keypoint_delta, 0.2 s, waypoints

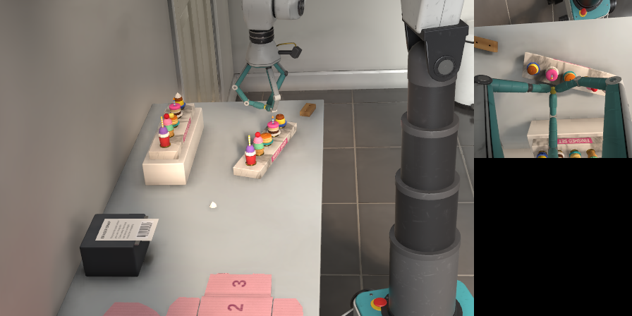R 8 886 1784, 0 100 0, -63 0 -77, 9, tips 0 -11 166, 10 6 167, -9 6 167. Base. Camera 964, -4 49 87, 100 8 0

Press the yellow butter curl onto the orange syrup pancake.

R493493456501501494502501506t500501500i498499499m502499499 B500500500
